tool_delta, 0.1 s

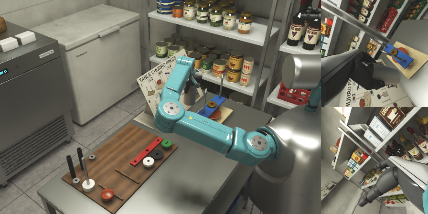R 651 444 1319, -81 -3 59, 58 2 81, 96, tips 15 -12 123, 21 106 124, 4 106 125. L 139 753 1186, -19 95 24, -64 7 -76, 50, tips 15 -14 125, 24 -78 125, 6 -78 125. Base. Camera 991, 0 59 81, 100 0 0

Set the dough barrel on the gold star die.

R500500500500500500500 L505444494501499502486t502459487i498521495m500521494
